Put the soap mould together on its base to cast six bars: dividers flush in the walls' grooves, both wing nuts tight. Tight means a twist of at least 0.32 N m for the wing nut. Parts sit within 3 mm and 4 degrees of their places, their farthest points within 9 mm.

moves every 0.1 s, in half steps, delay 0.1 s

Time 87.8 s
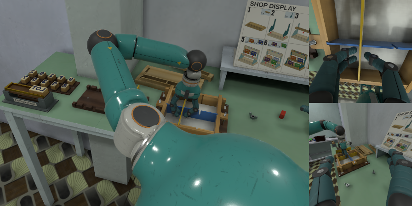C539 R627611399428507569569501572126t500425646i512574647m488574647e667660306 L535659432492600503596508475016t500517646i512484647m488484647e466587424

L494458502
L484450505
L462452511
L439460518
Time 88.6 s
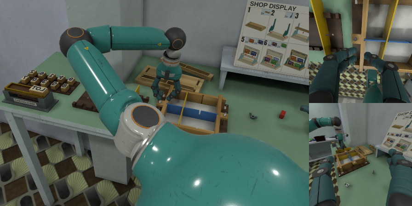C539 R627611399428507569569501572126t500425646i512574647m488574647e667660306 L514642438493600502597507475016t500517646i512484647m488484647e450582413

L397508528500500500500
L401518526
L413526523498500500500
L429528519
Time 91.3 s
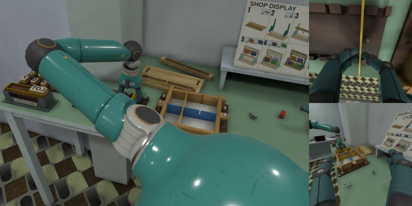C539 R627611399428507569569501572126t500425646i512574647m488574647e667660306 L483660446495600501597505475005t500511646i512490647m488489647e433583396

Lt500494497i500505498m500504498
L500502500t500489493i500508495m500508495
Lt500484491i500512493m500511494
Lt500485492
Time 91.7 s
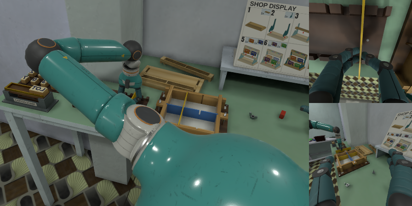C539 R627611399428507569569501572126t500425646i512574647m488574647e667660306 L483660446495600501597505475000t500509646i512492647m488492647e433583396

Lm500511495
hold
hold
L500488500
L500474500
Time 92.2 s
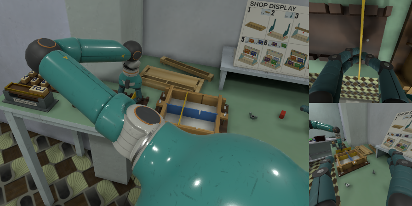C539 R627611399428507569569501572126t500425646i512574647m488574647e667660306 L483660445495600501597505475000t500508645i512492647m488492646e433583396

L500460502
L500450500
L502438500
L506428498
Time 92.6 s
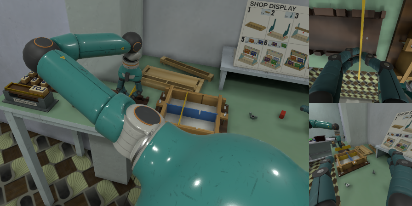C539 R627611399428507569569501572126t500425646i512574647m488574647e667660306 L483652446495600501597505475000t500508645i512492646m488492646e432582394

L522440495
L542458490
L567480482
L587494477e538500547
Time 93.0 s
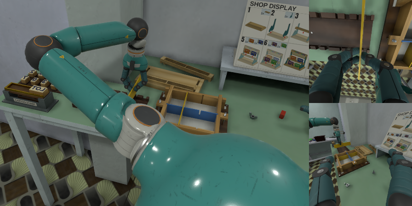C539 R627611399428507569569501572126t500425646i512574647m488574647e667660306 L489639444495600501597505475000t500508645i512492646m488492646e434581395

L601500474e550496556
L607498472e560496560
L607500470498500500500e568498563
L607502470
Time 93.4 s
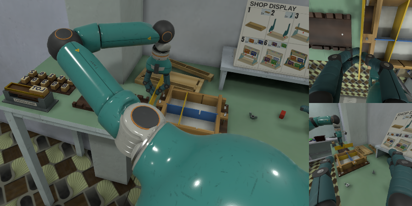C539 R627611399428507569569501572126t500425646i512574647m488574647e667660307 L511639438494600501597506475000t500508645i512492646m488492646e444580407

L607502472
L607502472
L605500472e588498545
L599500474e589492535
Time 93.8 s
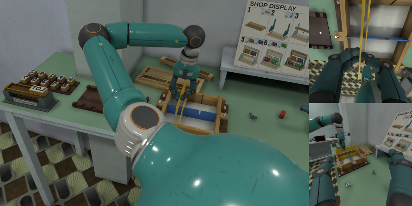C539 R627611399428507569569501572126t500425646i512574647m488574647e667660307 L531639433494600501597506475000t500508645i512492646m488492646e461581420

L581504477
L561508484
L536516491
L518522497
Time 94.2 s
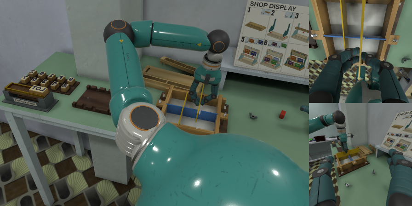C539 R627611399428507569569501572126t500425646i512574647m488574647e667660307 L549640428494600501597506475000t500508645i512492646m488492646e478580426

L504518498
hold
hold
hold
L498508500502500500500
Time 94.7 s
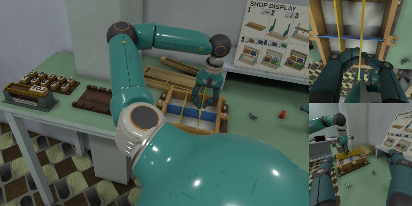C539 R627611399428507569569501572126t500425646i512574647m488574647e667660307 L551643428494600501597506475000t500508645i512492646m488492646e480582427

L498516500
L498518502502498502500
L498514502
L500516500
